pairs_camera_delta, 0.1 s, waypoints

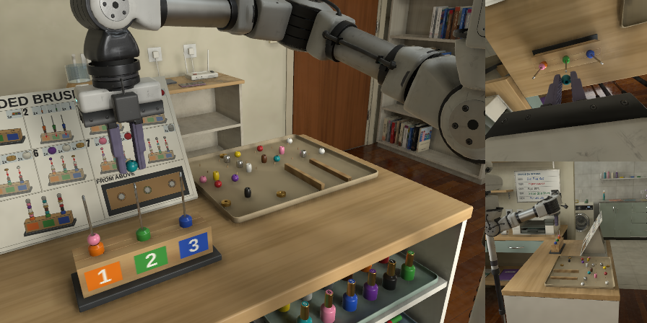R -171 1 581, 4 91 41, 87 -23 44, 18. Base. Camera 426, -3 -92 -39

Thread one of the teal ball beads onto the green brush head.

position x=+0 y=+28 z=+12 rotation rx=-0.2 ry=+0.2 rz=-0.8 grip=-5 | base forward=+0 left=+0 turn_left=+0.0
